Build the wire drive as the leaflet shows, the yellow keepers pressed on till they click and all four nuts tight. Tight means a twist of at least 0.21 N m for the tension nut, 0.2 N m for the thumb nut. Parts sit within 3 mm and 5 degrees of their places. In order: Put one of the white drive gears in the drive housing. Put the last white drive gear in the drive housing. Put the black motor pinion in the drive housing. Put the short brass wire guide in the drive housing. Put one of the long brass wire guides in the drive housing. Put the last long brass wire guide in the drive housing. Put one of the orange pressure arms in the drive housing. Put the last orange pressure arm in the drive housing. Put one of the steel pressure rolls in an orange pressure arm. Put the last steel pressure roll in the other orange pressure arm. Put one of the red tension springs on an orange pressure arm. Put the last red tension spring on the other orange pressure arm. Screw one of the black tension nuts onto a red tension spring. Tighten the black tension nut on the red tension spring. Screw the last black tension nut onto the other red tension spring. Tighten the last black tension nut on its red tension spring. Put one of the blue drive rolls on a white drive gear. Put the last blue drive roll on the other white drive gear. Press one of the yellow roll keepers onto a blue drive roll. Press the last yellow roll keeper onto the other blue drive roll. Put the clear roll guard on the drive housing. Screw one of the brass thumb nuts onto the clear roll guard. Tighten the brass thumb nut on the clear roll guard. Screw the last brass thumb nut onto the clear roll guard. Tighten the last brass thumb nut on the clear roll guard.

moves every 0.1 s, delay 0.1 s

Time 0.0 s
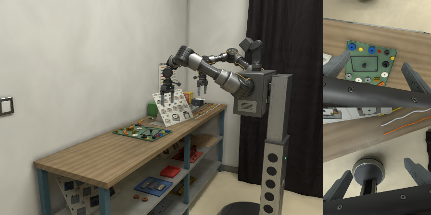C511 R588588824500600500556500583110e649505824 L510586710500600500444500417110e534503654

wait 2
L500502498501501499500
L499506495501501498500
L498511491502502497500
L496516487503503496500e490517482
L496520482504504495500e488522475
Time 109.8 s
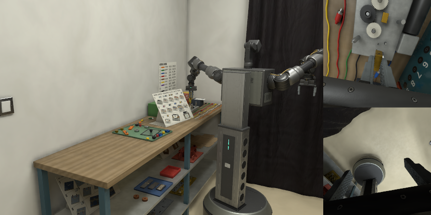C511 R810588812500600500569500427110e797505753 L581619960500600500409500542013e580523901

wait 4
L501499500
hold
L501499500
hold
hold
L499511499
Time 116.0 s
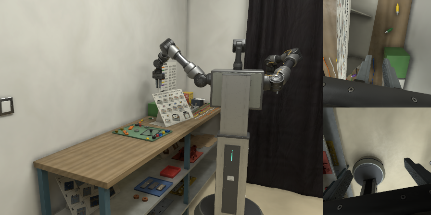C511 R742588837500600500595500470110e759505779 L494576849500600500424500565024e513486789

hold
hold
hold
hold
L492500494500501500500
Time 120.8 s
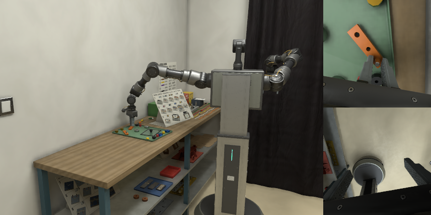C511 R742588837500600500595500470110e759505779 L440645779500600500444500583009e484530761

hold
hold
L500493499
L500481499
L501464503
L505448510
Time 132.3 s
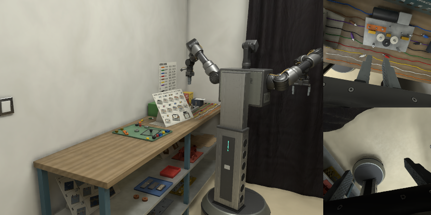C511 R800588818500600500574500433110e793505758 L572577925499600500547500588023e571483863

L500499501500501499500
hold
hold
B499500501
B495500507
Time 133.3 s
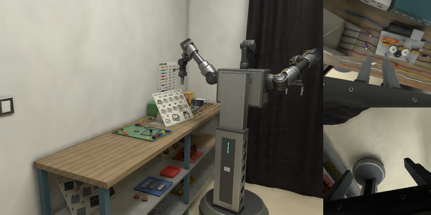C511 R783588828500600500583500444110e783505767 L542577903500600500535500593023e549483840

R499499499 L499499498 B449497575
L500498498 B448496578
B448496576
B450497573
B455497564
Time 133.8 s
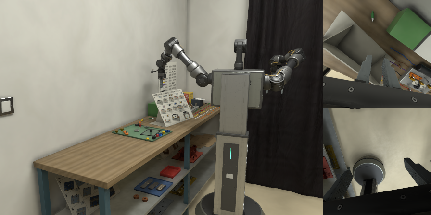C511 R744588838500600500595500468110e761505780 L492577845500600500509500600023e516483787

L502499500 B462498556
B470498544
R504503502 L504500504 B479499529
B490499514
R504502502 L503500505
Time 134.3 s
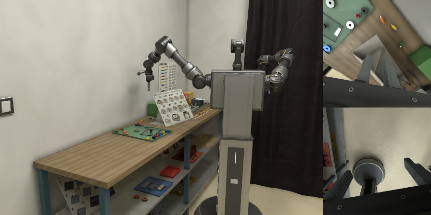C511 R724588838500600500598500482110e749505783 L473576810500600501495499600023e505483756

hold
hold
hold
hold
L491500489500501500500 B500500500
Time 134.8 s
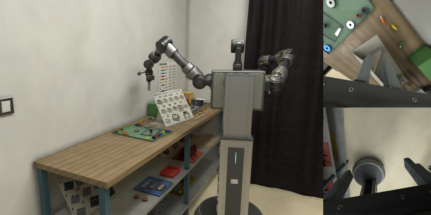C511 R724588839500600500598500482110e749505783 L474576811500600500495500600023e505483757

L483501481500503500500
L472507468500504500500
L465515458500505500500
L464527452500506500500
L466537453500506500500
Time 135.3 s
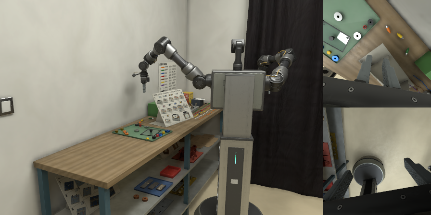C511 R725588839500600500598500482110e749505783 L461582795500600501502499600023e500486748

L470543455500506500500
L473543456500505501500
L475542455500505501500
L477542453500505501500
L478543451500506501500
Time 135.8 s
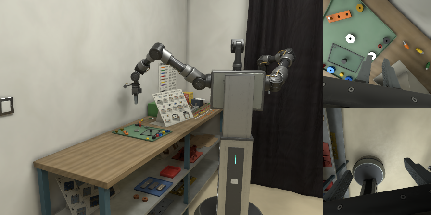C511 R724588839500600500598500482110e749505783 L447603773501600501512499599023e491498739

L480543450499505501500
L481542451499505501500
L484542451500505500500
L486542450500505500500
L487541450500505500500
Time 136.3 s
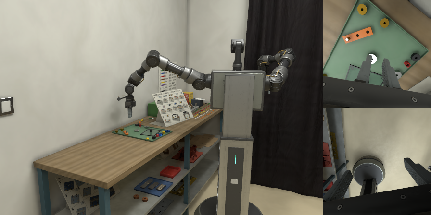C511 R724588839500600500598500482110e749505783 L438625748501600501520499598023e484511731

L490537456500505501500
L493531463500504501500
L496521473500503501500
L498513483
L499505492
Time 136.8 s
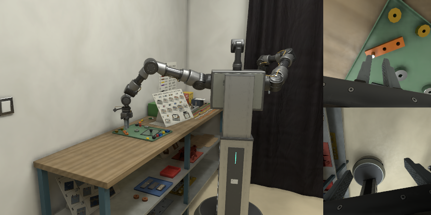C511 R724588839500600500598500482110e749505783 L434639732500600501527499596023e481522726

hold
hold
hold
L499508499
L499515499499500500500
L499517500
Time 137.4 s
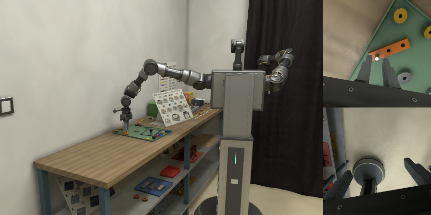C511 R725588839500600500598500482110e749505783 L434642731500600501527499596023e480525726

L499513500
hold
L501502499
hold
hold
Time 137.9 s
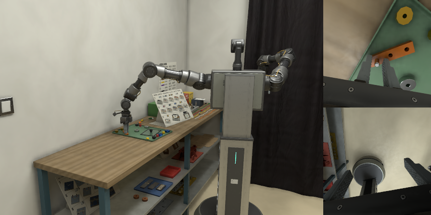C511 R724588839500600500598500482110e749505783 L434645731500600500527500596023e479527727

hold
L500500500500500500477
L500500500
hold
hold
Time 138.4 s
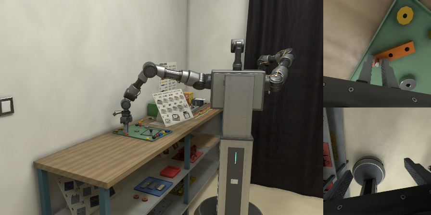C511 R724588839500600500598500482110e749505783 L434645731500600500527500596009e479527727

hold
hold
L500494500
L500483500
L501468505500501500500
L504454515
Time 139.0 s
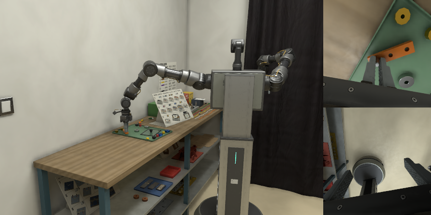C511 R724588839500600500598500482110e749505783 L434639731500600500527500596009e481522727

L507449528500503500500
L509451539500504500500
L511455545500504499500
L512456547501504499500
L514457546501504499500
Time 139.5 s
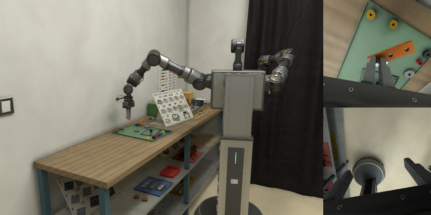C511 R724588839500600500598500482110e749505783 L438616750500600500533500595009e488504733

L516456545501504500500
L518456545500504500500
L519455545500505500500
L520456544500505499500
L521456543500504499500
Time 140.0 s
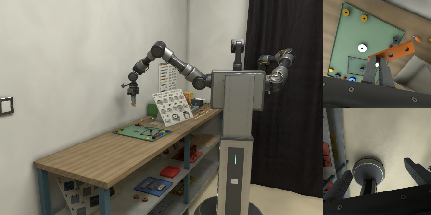C511 R724588839500600500598500482110e749505783 L447594772500600500540500592009e497489742

L522457542500504499500
L523457542501504500500
L527462544501505500500
L531471547500505500500e515488516
L536483549500505499500e503500513
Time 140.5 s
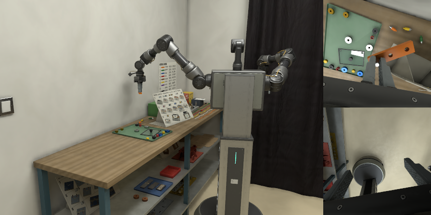C511 R725588839500600500598500482110e749505783 L460574793499600500547500588009e508479751

L538493550500506499500e491510509
L537499545500506499500e489512512
L533501539500505500500e491511514
L527501529501503500500e495508512
L519500519501502500500e498505509
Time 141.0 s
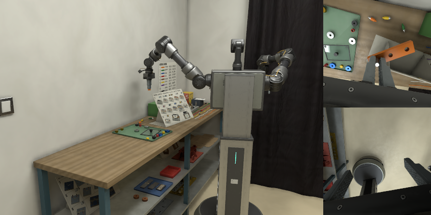C511 R724588839500600500598500482110e749505783 L477573814500600500554500584009e504484757

L511499510e500502505
hold
hold
hold
L500500500
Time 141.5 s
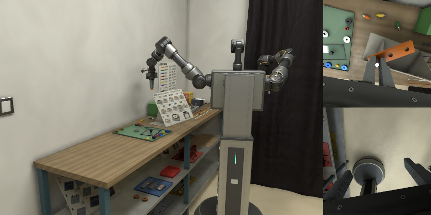C511 R724588839500600500598500482110e749505783 L480573817500600500555500584009e504484759

B500500499
B505500493
B513500481
R502501501 B523499466
L503500505499501500500 B531499452
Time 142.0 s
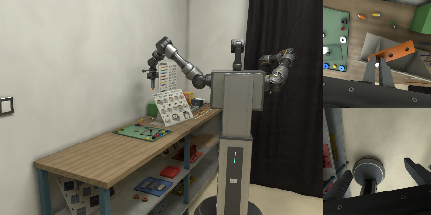C511 R731587837500600500597500477110e754505782 L485573828501600501559499581009e508484770

B539498442
R503502502 L504499503 B545497434
R502500499 L503499501 B550497427
R502500498 B551497425
B552496423
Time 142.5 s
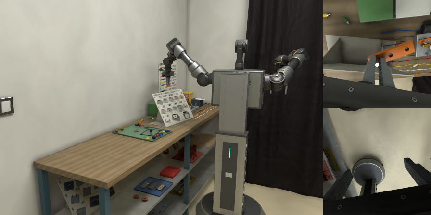C511 R766588833500600500589500454110e774505772 L526573883500600500577500564009e533484820

B551496423
B547497431
B542498440
B535498448
R497498499 B527499459
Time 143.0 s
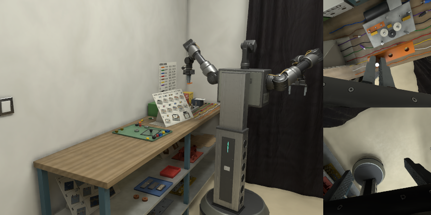C511 R799589819500600500575500434110e792506758 L578573926500600500590500543009e569484863

L497499497 B517499473
L496499497 B508499488
R496497500 L494500497
L495500498
R498499500
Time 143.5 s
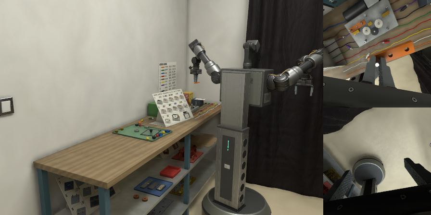C511 R804588816500600500572500431110e794505756 L587573932500600500592500539009e576484870

hold
hold
hold
hold
hold
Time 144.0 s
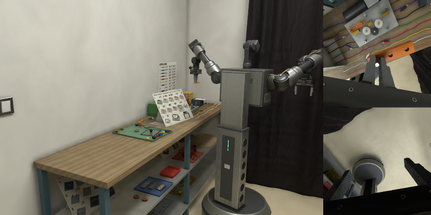C511 R804588815500600500572500431110e794506756 L588573932500600500592500539009e577484870

hold
hold
L501509506 B500500500
L500520512500499500500
L497537522500497500500
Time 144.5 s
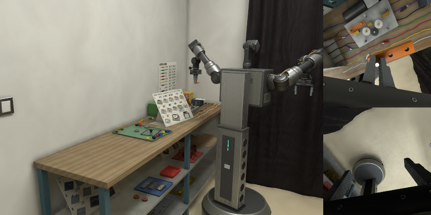C511 R804588815500600500572500431110e794506755 L588576934500600500592500539009e577487873

L494548529500496500500
L488555531500496500500
L483556528501496500500
L477555522501496500500
L474553516501497500500
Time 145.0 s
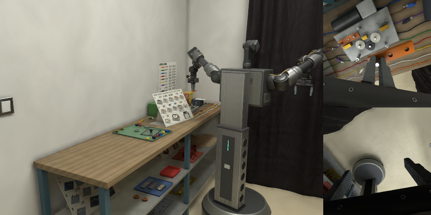C511 R804588816500600500572500431110e794506755 L582602947500600499589500545009e576505888

L473546510501497500500
L476539505501497500500
L483528502
L490517501
L495507500
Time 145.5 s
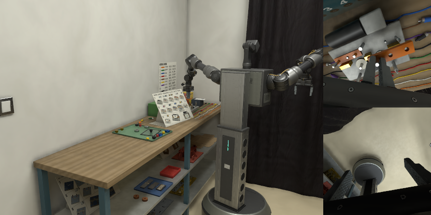C511 R804588816500600500572500431110e794506755 L571620950501600499587500549009e573518893

hold
hold
hold
hold
L500507501500499500500
L500515501
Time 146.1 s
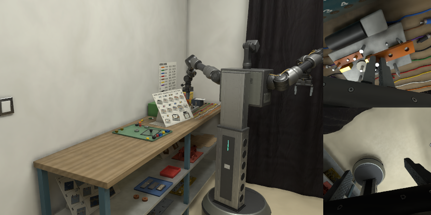C511 R804588815500600500572500431110e794506755 L571621950501600500587500549009e573519894

L499518501
L500514501
L500510500
L501507500501500500500
L500504499
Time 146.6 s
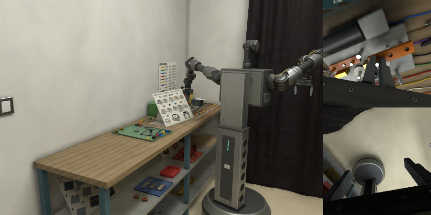C511 R804588815500600500572500431110e794506755 L571628951500600500587500549009e572524895

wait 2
L500500500
hold
L500503500
L500510500
L500517500
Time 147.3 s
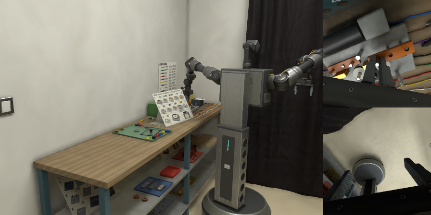C511 R804588815500600500572500431110e794506755 L571629951500600500587500549009e572525896

L500521500
L500519500
L500514500
L501508500
L501503500
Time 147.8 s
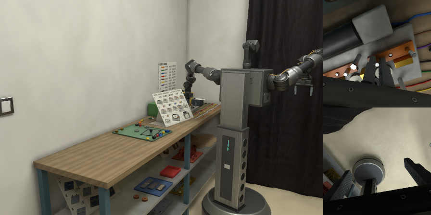C511 R804588815500600500572500431110e794506755 L571638951500600500587500549009e572531897

hold
hold
hold
L500501500500500500510
hold
hold
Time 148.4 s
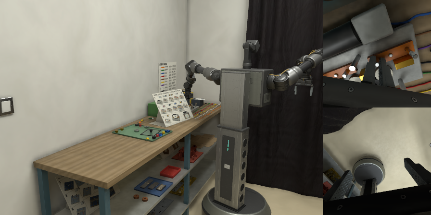C511 R804588815500600500572500431110e794506755 L571638951500600500587500550014e573531897

hold
L500493500
L500482500
L502465499500501500535
L504450498500503500500
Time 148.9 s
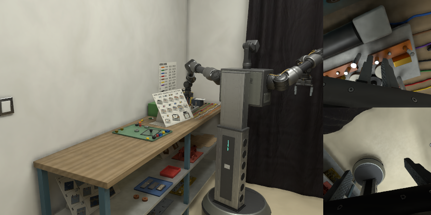C511 R804588815500600500572500431110e794506755 L571632951500600500587500549033e572527896

L511440496500508500500
L520439493500515500500
L527441488499520500500
L529442484499523500500
L526443479499524500500
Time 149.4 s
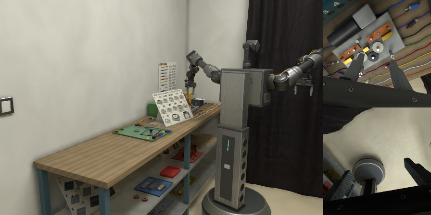C511 R804588815500600500572500431110e794506755 L581603947500600500597500526054e576504888

L522443476500524500500
L517447475500522500500
L513455476499519500500
L508467481499514500500
L505478488499510500500
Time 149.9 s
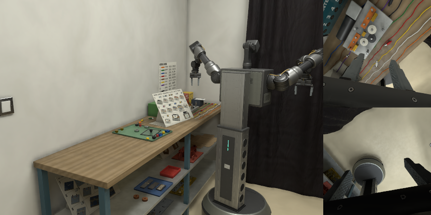C511 R804588815500600500572500431110e794506756 L588580935500600501600500492054e580485874

L502488493
hold
L500499499500501500500
hold
L501499500500500500500
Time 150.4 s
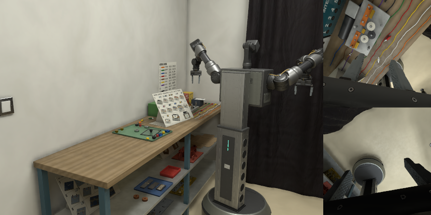C511 R804588815500600500572500431110e794506755 L589576934500600500599500486054e580483871

B499500501
L500500500 B495500508
B486500521
R498499500 L497500498 B476499537
R495497499 L494500497 B466499550
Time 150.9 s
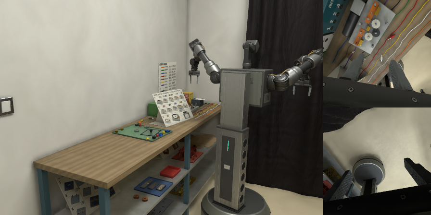C511 R799589821499600500576500435110e791506759 L577576926500600500600500493054e571483863

B458498561
L496499497 B453497569
R499499499 B450497576
B450497575
B452497570
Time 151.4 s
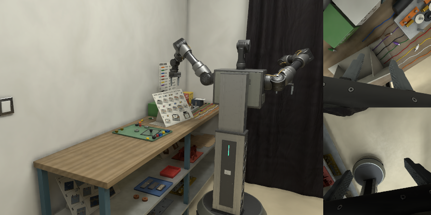C511 R763588834500600500590500455110e772506774 L523577882500600500599500517054e534483820

B457497565
B463498556
L502500501 B472499542
R503502501 B482499526
R505503502 L504500504 B492500512
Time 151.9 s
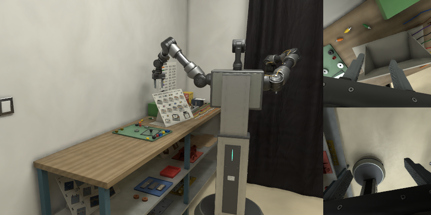C511 R737588838500600500596500472110e757506781 L492576841501600501594499535054e514483783

R505503502 L504500505
hold
L501500502
hold
hold
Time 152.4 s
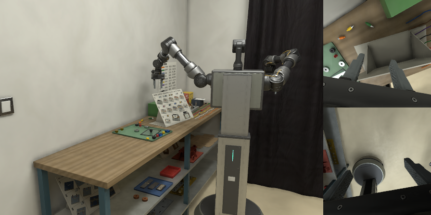C511 R738588839500600500596500473110e757506781 L492576842500600500594500535054e514483783

hold
hold
hold
L492500490500501500500e491504490
L482500477e486506480
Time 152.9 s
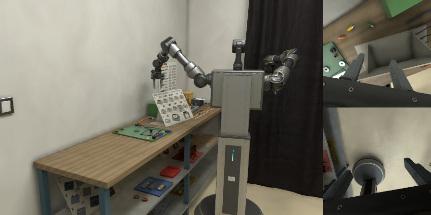C511 R738589839500600500596500473110e757506781 L492576841500600500594500535054e513484782

L470500461500502500500
L462500450500503500500
L460499443500504500500
L463499441500504500500
L466501439500504500500
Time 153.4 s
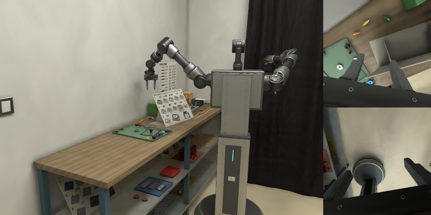C511 R738588839500600500596500473110e757506781 L474576817501600501595499530054e508484764

L468505438500504501500
L472519441499503501500
L476533446499503501500
L481546452499503500500
L484551457
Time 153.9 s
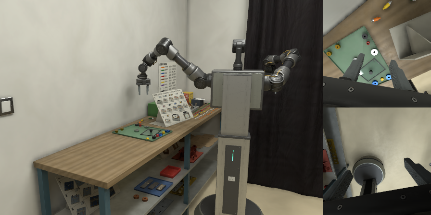C511 R738588838500600500596500473110e757506781 L461588789500600501597499524054e503489748

L486554458500502500500
L488555457500502500500e483526484
L490553456500502501500e485525487
L490553456500502501500e485528486
L491554456500503501500e485532484
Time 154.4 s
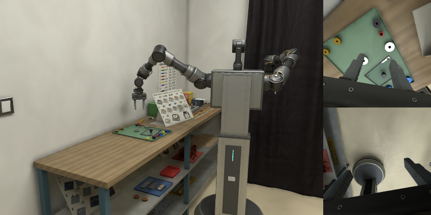C511 R738588839500600500596500473110e757506781 L455615768501600501598499521054e495503740

L492552458e486533485
L494548461499502500500e488531487
L496540466499502500500
L498529476
L499517485500501501500
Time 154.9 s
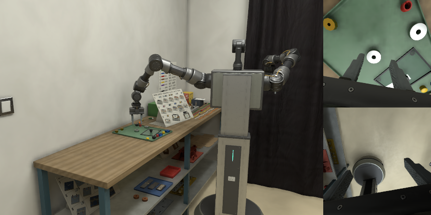C511 R738588838500600500596500473110e757506781 L452637750501600500599499517054e489517734

L499507493
hold
hold
hold
L500511500
L500522500
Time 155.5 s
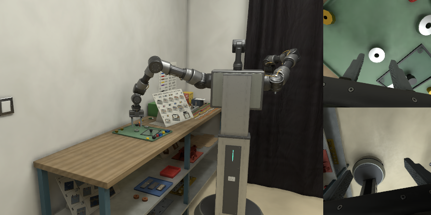C511 R738588839500600500596500473110e757506781 L452639749500600500599500517054e488519733

L500524501
L499518501
L499509500
hold
L501500499
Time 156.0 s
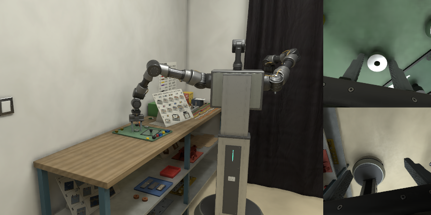C511 R738588839500600500596500473110e757506781 L452648749500600500599500517054e486526735

hold
hold
hold
hold
L500500500
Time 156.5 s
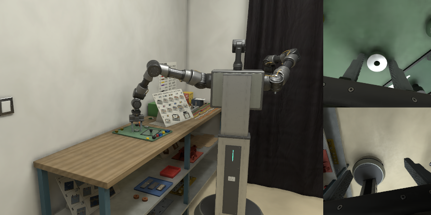C511 R738588839500600500596500473110e757506781 L452648749500600500599500517054e486526735

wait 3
L500500500500500500460
L500500500500500500460
L500500500500500500460
L500500500500500500460
hold
